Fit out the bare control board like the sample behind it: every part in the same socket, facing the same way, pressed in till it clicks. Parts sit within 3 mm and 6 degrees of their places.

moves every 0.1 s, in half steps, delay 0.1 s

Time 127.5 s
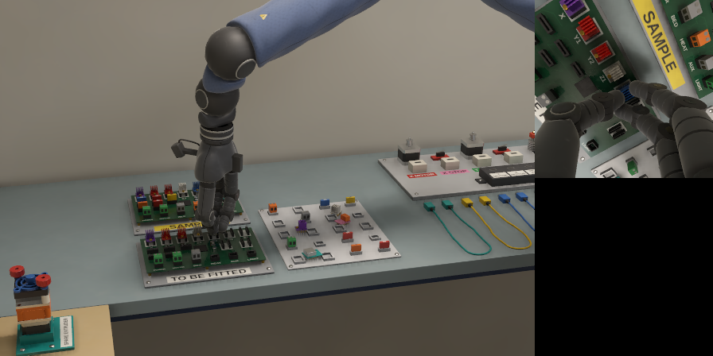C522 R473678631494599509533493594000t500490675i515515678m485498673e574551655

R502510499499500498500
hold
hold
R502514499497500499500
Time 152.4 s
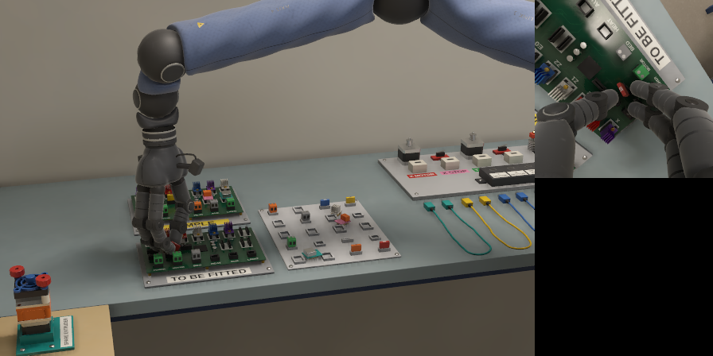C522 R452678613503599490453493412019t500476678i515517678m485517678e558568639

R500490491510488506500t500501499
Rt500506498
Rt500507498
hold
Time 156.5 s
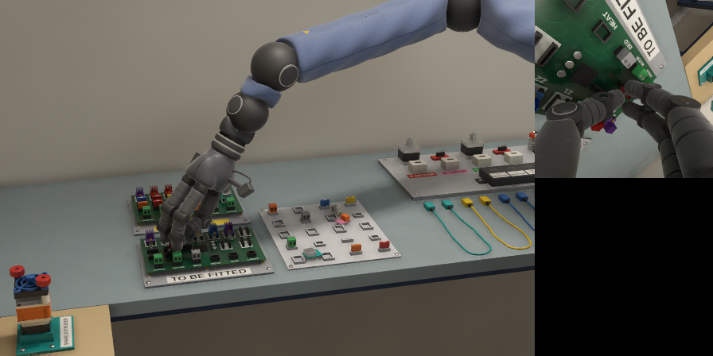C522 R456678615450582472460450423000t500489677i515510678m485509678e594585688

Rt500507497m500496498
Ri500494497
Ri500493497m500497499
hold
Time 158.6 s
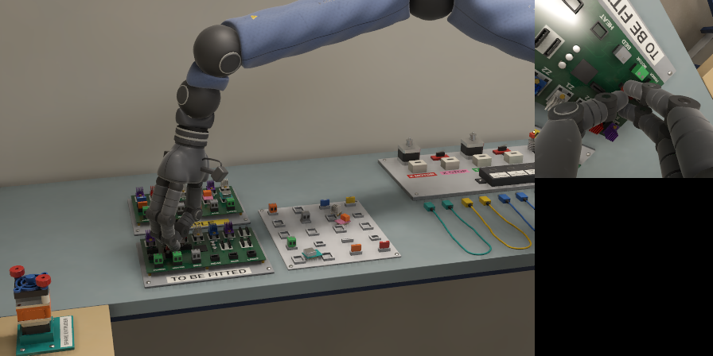C522 R454678614486597479446475420000t500494674i515509677m485502675e571573662

R493494495510498471500
R496494496507500479500
R498494496505500487500
R502494499
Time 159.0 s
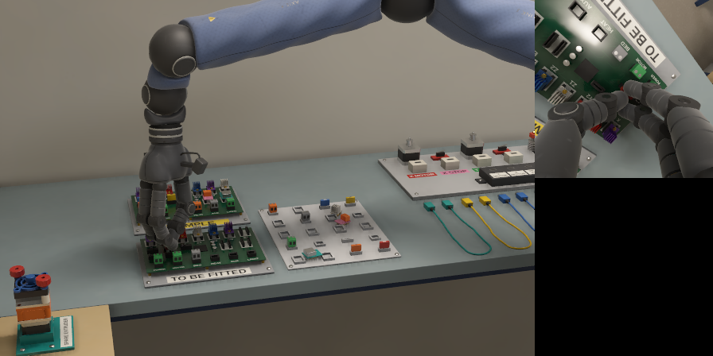C522 R453677614502599483444487418000t500494674i515509677m485502675e560571645

R503492496
R503494496502500499500
R503494496
R501496497t500526485i500473485
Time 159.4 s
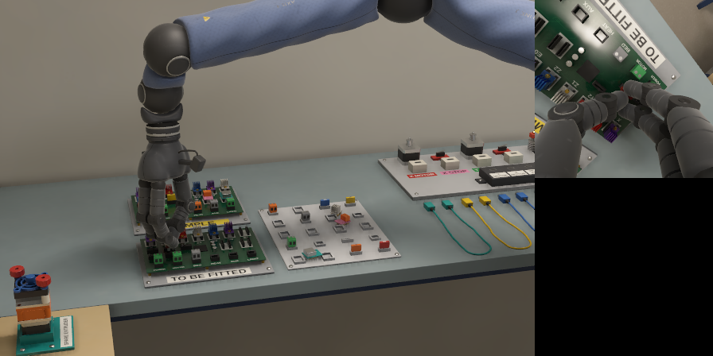C522 R453677613503599484444488418000t500494674i515509677m485502675e559571644

hold
hold
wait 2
R500500496502498499500
R500502496503498496500
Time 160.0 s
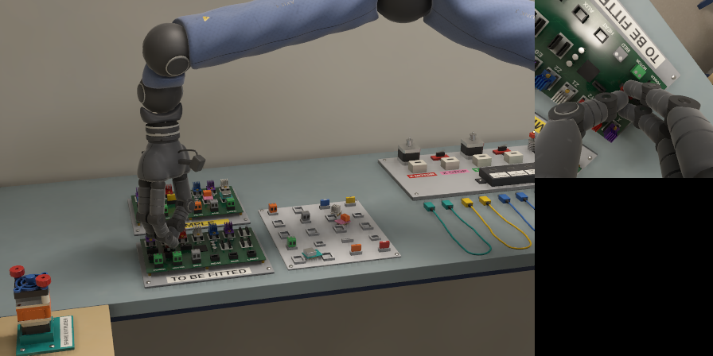C522 R453677614503599484444489418000t500494674i515509677m485502675e559571643

R499502494
R498504496
R499506498
R499508498
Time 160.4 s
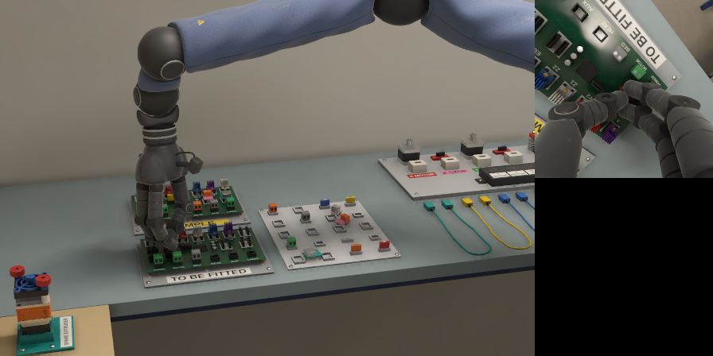C522 R453678613505599485444490418000t500494674i515509677m485502675e558571641

R501512497
R504514498501498497500
R504514498
hold
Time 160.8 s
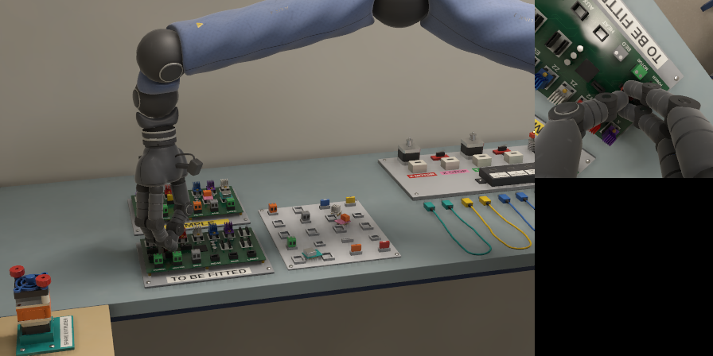C522 R453678613506599485445490417000t500494674i515509677m485502675e557572640

hold
R503518496502500499500
R504524498
R504530498501500497500t500527483i500475488
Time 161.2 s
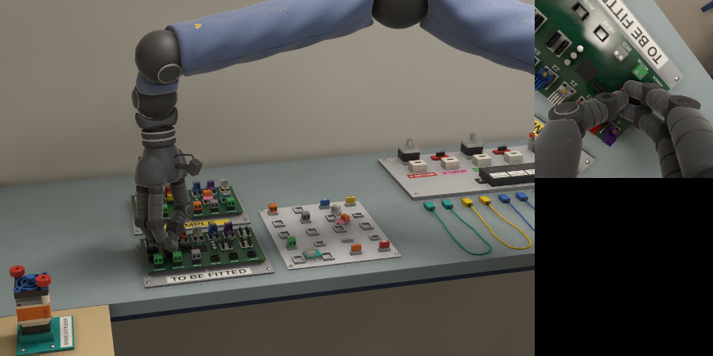C522 R453679614506599485445491417000t500494674i515508677m485502675e556573639

R501532497e485518483
Re488514486
hold
R501526497502500499500
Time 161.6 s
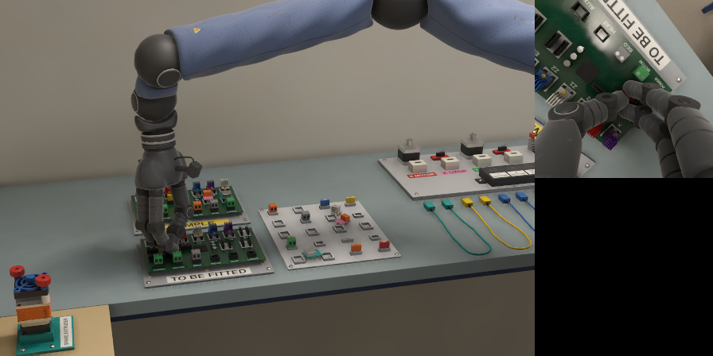C522 R453680614507599485445491417000t500495674i515508677m485502675e556573638

hold
hold
R501530497
R504534498
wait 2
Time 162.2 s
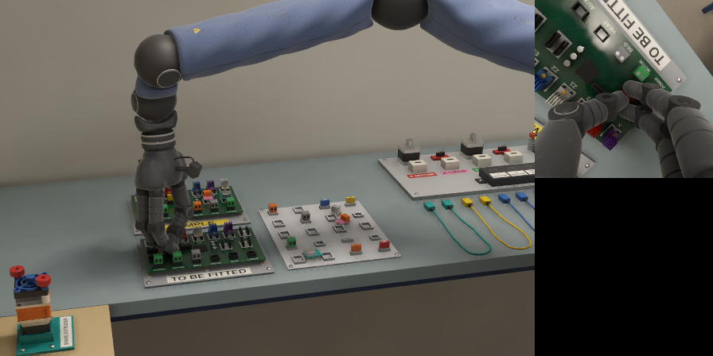C522 R453680614507599485445491417000t500495674i515508677m485502674e556573638

R503524496
R503514496
R503506496
R503500496
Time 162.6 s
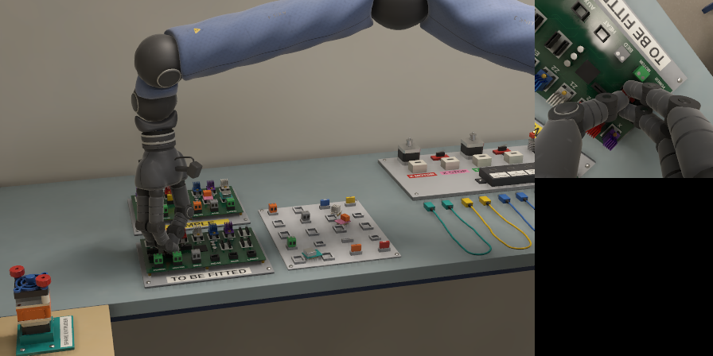C522 R453680614507599485445491417000t500495674i515509677m485502675e556572638

R503498496
hold
hold
R503496496
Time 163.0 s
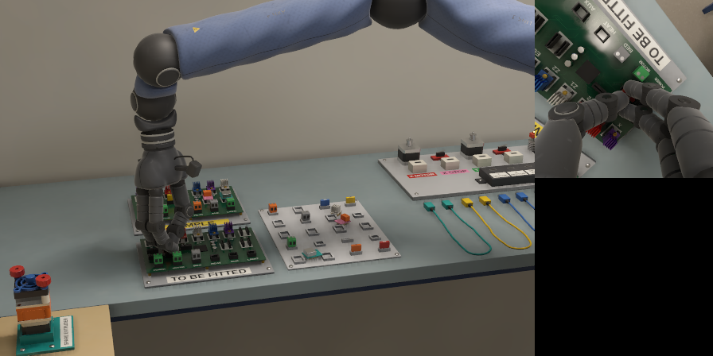C522 R453680614507599485445492417000t500495674i515509677m485502675e556572638

R503496496500500500500
hold
hold
Rt500524486i500476488m500483492
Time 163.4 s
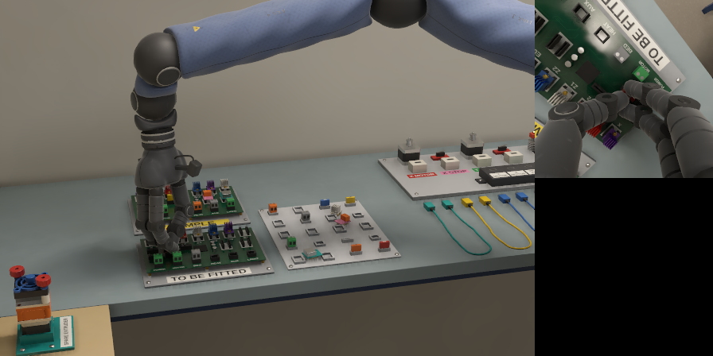C522 R453679613507599485445491417000t500495674i515509678m485502675e556572638

R502500499t500511494i500489495m500492496
R502502499t500499500i500501500m500501500
R501504497502500499500t500498500i500502500m500503500
Rt500496500i500503500m500504500
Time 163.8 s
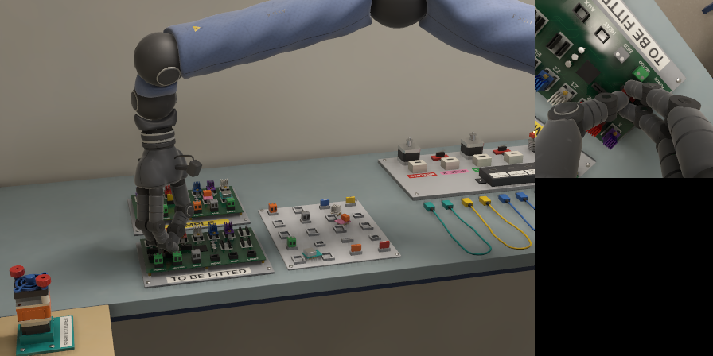C522 R453679614507599485445491417000t500494674i515510678m485504675e556572638

Rt500495500i500503500m500505500
Rt500492501i500505500m500508501
R504500498t500491502i500505500m500508502
Rt500489503i500506501m500507502
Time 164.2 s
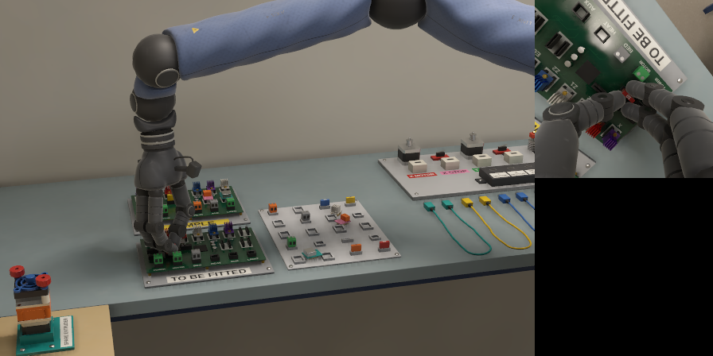C522 R453680613508599485445492417000t500490673i515512677m485510675e556572638

Rt500488504i500507502m500505502
Rt500487505i500507502
R502500499t500487505i500507502
Rt500486505i500508502
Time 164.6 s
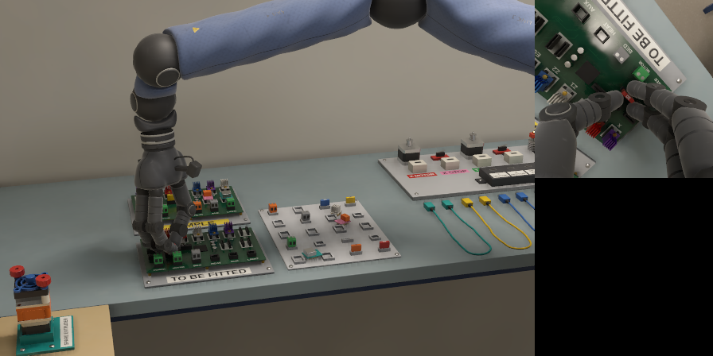C522 R453680613508599485445492417004t500487674i515513677m485515677e556572638

R501502502t500485506i500508503m500501501
Rt500485506i500509503
Rt500484506m500502501
Rt500483506i500509503
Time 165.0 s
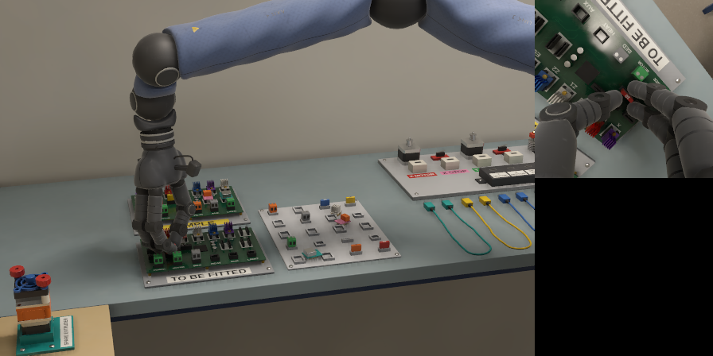C522 R453679613508599485445492417006t500487675i515514677m485515678e556572637

Rt500482505m500502501
R504502503t500481505i500509503
R504500503i500510503
R502498499504494504500t500480506i500510503
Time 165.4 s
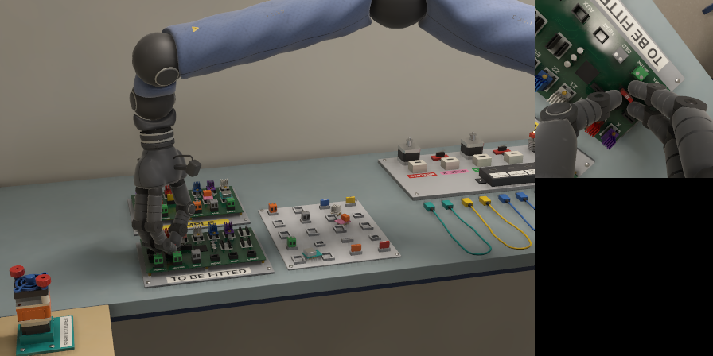C522 R453679613508599485445492417008t500486675i515515678m485516678e556572638

R498494496511486508500t500480506
R497490495514480511500
R497488490514478511500t500484504m500499500
R499490489509484509500t500501500i500502501
